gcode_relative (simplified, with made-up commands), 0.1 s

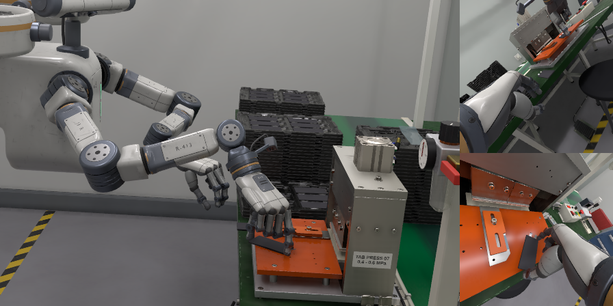R 525 -463 63, 1 -3 -100, 71 -70 3, 55, tips 15 -1 125, 15 95 125, 6 43 70, -10 41 62, -21 39 56. L 409 -151 19, 40 -24 -88, -75 47 -47, 22, tips 15 -29 124, 23 -65 125, 6 -65 125, -10 -40 66, -21 -39 59. Camera 416 -1742 620, 2 96 -29, 100 0 6

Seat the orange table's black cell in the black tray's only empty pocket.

T1 G91 G1 X0.2 Y0.1 Z6.6 A-0.3 B-0.2 C1.7 S47.5
T1 M100 (middle) 0.0 -0.2 -1.6
T1 M100 (ring) 0.0 -0.1 -1.6
T1 M100 (little) 0.0 0.2 -1.0
T2 G91 G1 X0.0 Y0.0 Z0.0 A0.0 B0.0 C0.0 S21.8
